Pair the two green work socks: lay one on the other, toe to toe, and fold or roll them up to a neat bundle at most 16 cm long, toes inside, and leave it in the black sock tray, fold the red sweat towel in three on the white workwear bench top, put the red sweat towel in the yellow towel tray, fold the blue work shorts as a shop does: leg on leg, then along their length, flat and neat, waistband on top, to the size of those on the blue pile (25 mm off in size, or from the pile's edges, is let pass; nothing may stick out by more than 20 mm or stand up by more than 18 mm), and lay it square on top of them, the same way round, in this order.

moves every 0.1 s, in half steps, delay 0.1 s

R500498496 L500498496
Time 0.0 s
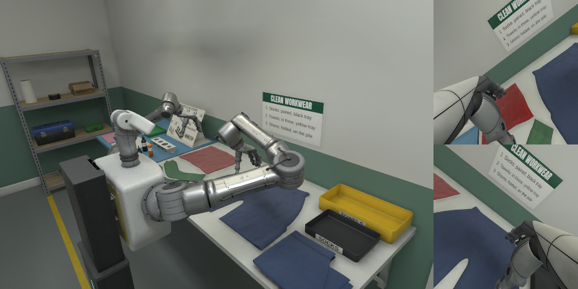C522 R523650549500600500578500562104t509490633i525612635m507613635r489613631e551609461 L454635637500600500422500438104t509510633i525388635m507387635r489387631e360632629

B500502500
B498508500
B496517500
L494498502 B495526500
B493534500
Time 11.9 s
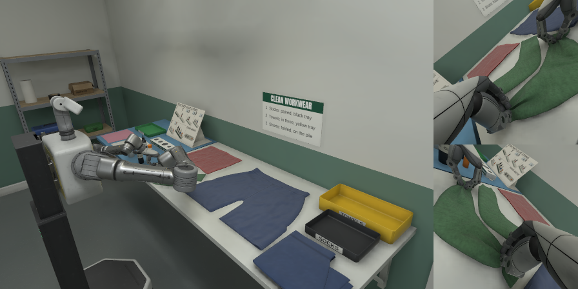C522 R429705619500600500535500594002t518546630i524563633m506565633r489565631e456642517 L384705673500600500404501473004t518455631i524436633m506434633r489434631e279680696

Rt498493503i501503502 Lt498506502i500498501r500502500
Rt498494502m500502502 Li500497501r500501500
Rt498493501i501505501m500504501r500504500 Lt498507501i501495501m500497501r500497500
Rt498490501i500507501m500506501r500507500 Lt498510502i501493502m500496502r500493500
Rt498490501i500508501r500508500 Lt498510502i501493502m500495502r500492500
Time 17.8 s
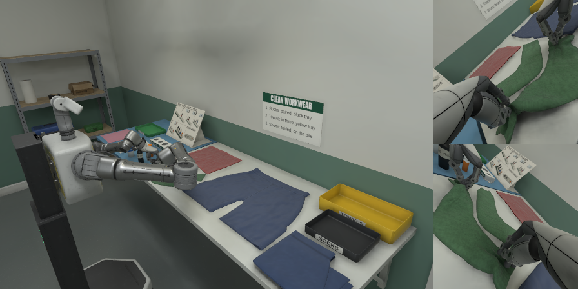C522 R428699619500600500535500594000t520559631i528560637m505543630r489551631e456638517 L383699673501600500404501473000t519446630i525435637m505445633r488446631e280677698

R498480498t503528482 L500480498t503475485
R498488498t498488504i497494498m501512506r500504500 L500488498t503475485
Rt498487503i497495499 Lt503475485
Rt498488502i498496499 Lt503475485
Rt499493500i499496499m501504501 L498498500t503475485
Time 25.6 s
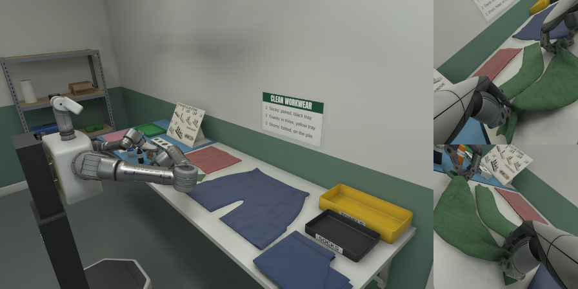C522 R426705619500600501543499590008t518543630i524565633m506570633r489569632e456643519 L384696673501600500404501473000t519446630i525435637m505445633r488446631e281675699

R498504498t499503500i500497500r500498500 Lt503475485
Rt499503499i500497500m500498500r500498500 Lt503475485
Rt499500500i500498500r500497500 Lt503475485
R498506498t498497501i500500501m500500501 Lt503475485
Rt498496502i500501501 Lt503475485
Rt499502500i500499500m500499501r500499500 Lt503475485
R498506496t500507498i500497499m500498500r500499500 Lt503475485
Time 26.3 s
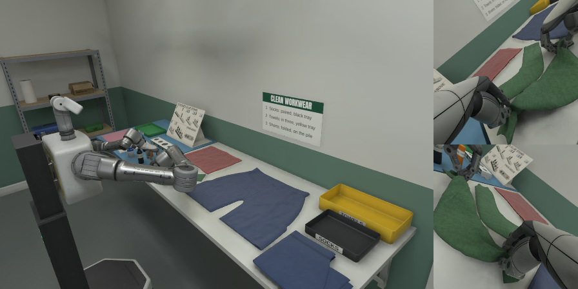C522 R426705620500600501543499590007t517542632i524563634m506567634r489565632e456643519 L383696673501600500404501473000t519446630i525435637m505445633r488446631e281675699

Rt500509497i500496499m500498500r500498500 Lt503475485
Rt500508497i500496499m500498500 Lt503475485
R498504496t500507498 Lt503475485
Rt500507498i499495499r500499500 Lt503475485
Rt500507498m500499500 Lt503475485
R498506498t500507497m500498500r500499500 Lt503475485
Rt500508497i500494499r500499500 Lt503475485
Rt500508497r500499500 Lt503475485
R498506496t500508497m500498500r500499500 Lt503475485
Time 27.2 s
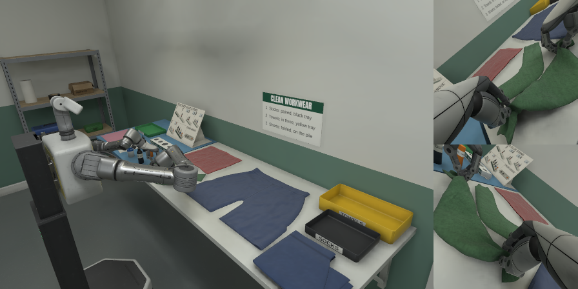C522 R426705620500600501543499590002t518545632i524562634m506564634r489562632e456643519 L384696673501600500404501473000t519446630i525435637m505445633r488446631e281675699

Rt500509497i499494498r500499500 Lt503475485
R498506496t500509497r500499500 Lt503475485
R498504496t500509497r500499500 Lt503475485
Rt500510497m500498500 Lt503475485
Rt500510497i499493498r500499500 Lt503475485
Rt500510496m500497499 Lt503475485
Rt500510496i499492498r500499500 Lt503475485
Rt500510496r500499500 Lt503475485
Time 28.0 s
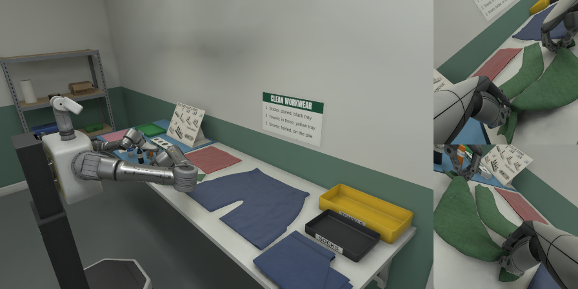C522 R426705620500600501543499590001t518545632i524562635m506563634r489560632e456643519 L383696673501600500404501473000t519446630i525435637m505445633r488446631e281675699

R498502498t500510496 L500496498t503475485
R498494498t500511496 L500494498t503475485
R498482498498500500500t500511496m500497499 L500488498t503475485
R500466498t500511496 L500480498t503475485
R500454500t500511496i499492497r500499500 L500474498t503475485
R500450500498498500500t501511496 L500474500500500502500t503475485
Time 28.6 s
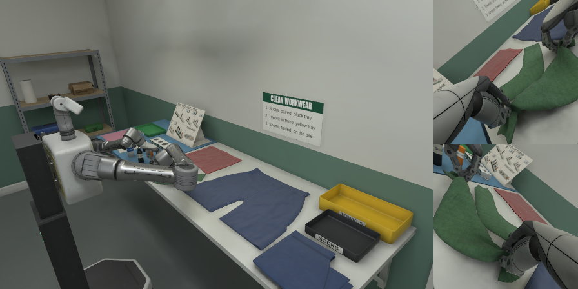C522 R426700619500600500543500590001t518545632i524562635m507562634r489559632e456639519 L384694673501600500404501473000t519446630i525435637m505445633r488446631e283674700

R502456502t501511496 L502476502t503475485
R506460504500498500500t501511496m500497499 L504478502t503475485
R511466509500498500500t501511496 L510478507t503475485
R519470515t501511496i499491497 L513480511t503475485
R529474522500498500500t501511496 L521482517t503475485
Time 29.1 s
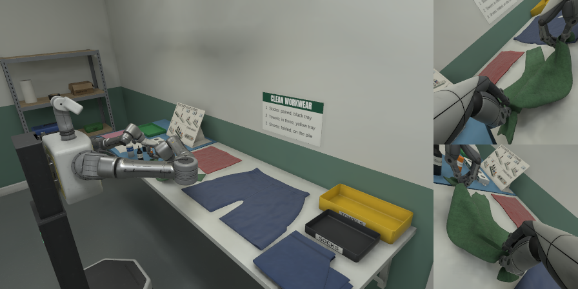C522 R428690621500600499541501591001t518545633i525562635m507562634r489558632e457633520 L385688674500600500404500473000t519446630i525435637m505445633r488446631e286670702

R534476528500496500500t501511496 L529484522t503475485
R538480531t501512496 L532486524t503475485
R536486528500498500500t501512496 L530488524t503475485
R529492522502498500500t501512496m500496499r500499500 L523492520t503475485
R519494515t501512495 L515494513t503475485
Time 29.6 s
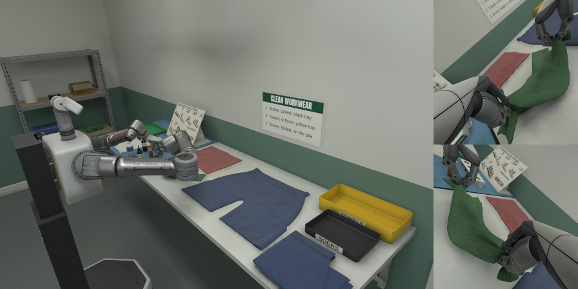C522 R437686628500600499539501592000t518545633i525562635m507562634r489558632e457631524 L393685680499600500404499473000t519446630i525435637m505445633r488446631e292667703

R510496507t501512495i498490497 L508496505t503475485
Rt501512495 Lt503475485
Rt501512495 Lt503475485
Rt501513495r500499500 Lt503475485
Rt501513495 Lt503475485
Rt501513495 Lt503475485
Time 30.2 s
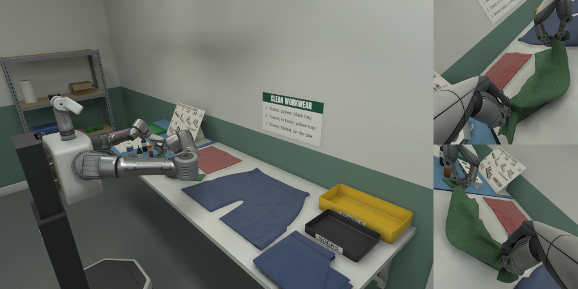C522 R439685630500600500539501592000t518545633i525561636m507562635r489556632e457631524 L395684682500600500404500473000t519446630i525435637m505445633r488446631e292667703

Rt501513495 Lt503475485
Rt501513495 Lt503475485
R500500500t501513495 L500500500t503475485
R506502504500498498500t501513495 L504502504t503475485
R511506509t501513495 L509506509t503475485
R519510515t501513495 L515512513500500498500t503475485
R525516520500498500500t501513495 L521518517t503475485
R527520522t501513495 L523524520t503475485
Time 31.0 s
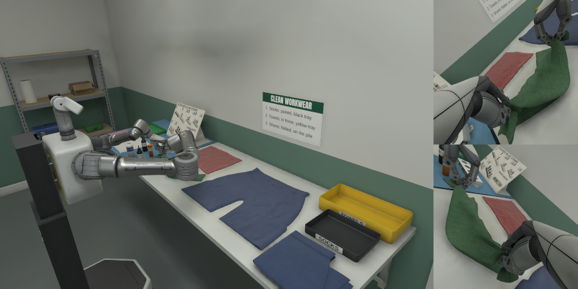C522 R442687633500600499538500593000t518545633i525561636m507562635r489556632e457633526 L397687684500600500404500473000t519446630i525435637m505445633r488446631e294668702

R525524520502498500500t501513495 L521526517t503475485
R521526515t501513495 L519530515t503475485
R517530513502498498500t501513495 L515532513t503475485
R515534513500498498500t501513495 L513534511t503475485
R515536511500498500500t501513495 L511536509t503475485
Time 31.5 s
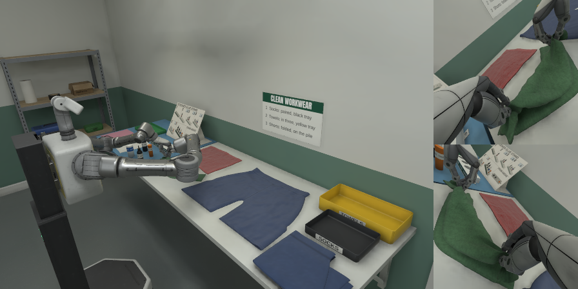C522 R448694637500600500536500593000t518545633i525561636m507562635r489556632e457637529 L403695688500600500404500473000t519446630i525435637m505445633r488446631e295672700

R511534509500498500500t501513495 L511534509t503475485
R508530507t501513495 L508530505t503475485
R504522502t501513495 L504522502t503475485
R502512500t501513495 L500512500t503475485
R500504498t501513495 Lt503475485
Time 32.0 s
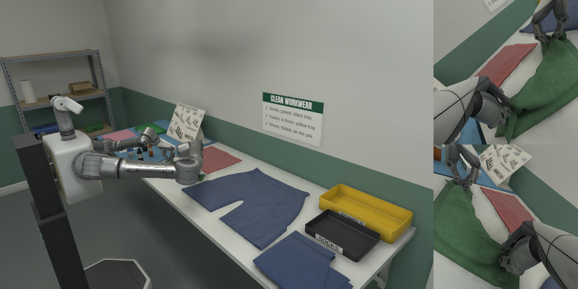C522 R451702640500600499535500594000t518545633i525561636m507562635r489556632e456641531 L405702690500600500404500473000t519446630i525435637m505445633r488446631e296675698

R498500498t501513495 Lt503475485
Rt501513495 Lt503475485
Rt501513495 Lt503475485
R498500498t501513495 L498500498t503475485
R494504496t501513495 L494506496t503475485
R492506493t501512496 L492508493t502477487i496526489m500506497r500499500
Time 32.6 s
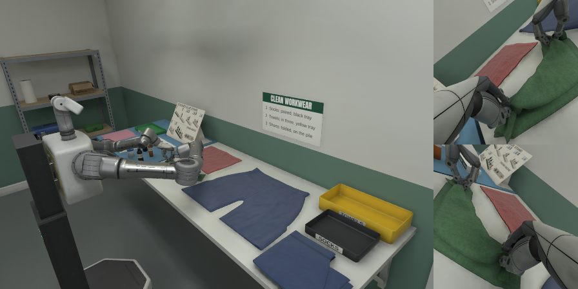C522 R451703639500600500535500594000t518545633i525561636m507562635r489556632e456642530 L405703690500600500404500473000t519446630i525435637m505445633r488446631e295675698

R494504496t500505498i499495498m499498500r500503500 Lt500490495i497518493m501502499r500497500
Rt499497500i500499499m499500500r500506500 Lt498507502i500508497m501496501r500493500
Rt499494501i500501500m500501501r500506500 Lt497514504i502504498m501493502r500493500
Rt499494501 Lt497516505i501505498m501492502
Lt497514504m500495502
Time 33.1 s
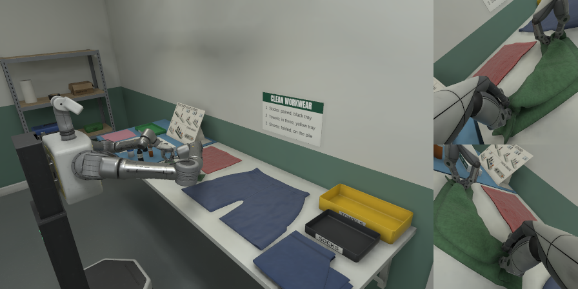C522 R450704639500600500535500594005t517541634i525561635m506562635r489562631e456642530 L404704690500600500404500473000t518455632i525438635m506441634r488439631e295676698

Rt499496500i500505500m500504500r500504500 Lt499508502i500498500m500495501r500496500
Rt499497500i500506500m500505500 Lt500503500i500497500m500495501
Ri501506500m500506500 Li500497500
Ri500502500 Lm500497500
Rt499497500i500502500m500505500r500503500 Lt500502500i500497501m500496500r500498500
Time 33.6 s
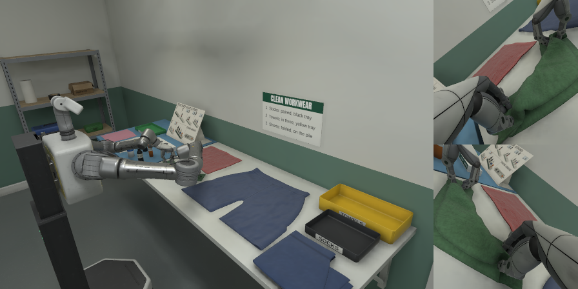C522 R450704639500600500535500594016t516536634i525567635m507567635r489566631e456642530 L404704690500600500404500473013t516464634i525436635m507434636r488435631e295676698

Rt499496500i500503500m500506500r500504500 Lt500503500i500496501m500495500r500497500
Rm500504500
Rm500500501 Lm500499500
Rt499496500i500503500m500501500r500504500 Lt500503500i500496500m500499500r500497500
Ri500503500r500504500 Lt499503500i500495500m500499500r500496500
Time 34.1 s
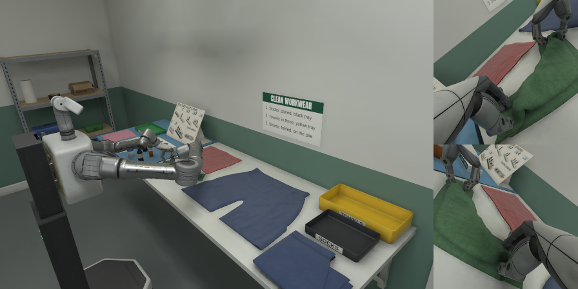C522 R450704639500600500535500594024t515531634i525571635m507572636r489571632e456642530 L404704690500600500404500473020t516467634i525432636m507430635r488431631e295676698

Rm500502500 Li500495499
Lm500499500
Rt500497500i500503500m500503500r500502500 Lt500503500i500496500m500497500r500498500
Rt499496500i500504500m500505500r500504500 Lt499504500m500496500r500497500
Li500499501
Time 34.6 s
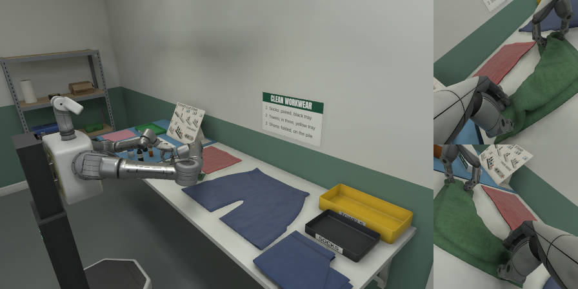C522 R450704639500600500535500594033t515526634i525575635m507575635r489576632e456642530 L404704690500600500404500473029t515471634i525425635m507427635r488426631e295676698

Rm500502500
Rt500498500i500503500m500502500r500502500 Lt500503500i500498500m500497500r500497500
Rt499496500i500505500m500504500r500504500 Lt499504500i500496500m500496500r500497500
hold
Rm500502500 Li500497500
hold
